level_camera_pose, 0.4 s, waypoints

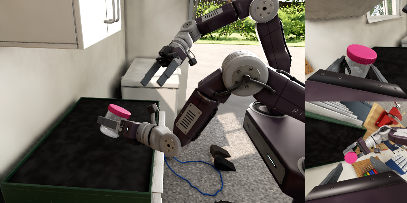R 4 251 737, -56 60 -58, 51 -30 -80, 100. L -136 377 667, -79 11 60, 57 48 66, 79. Camera 515, 1 41 91, 100 -2 0
R501563434444560442551470420100 L466594417421511560557548566079

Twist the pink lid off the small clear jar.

R492572428449579467515470406100 L476592421424509565557557559069
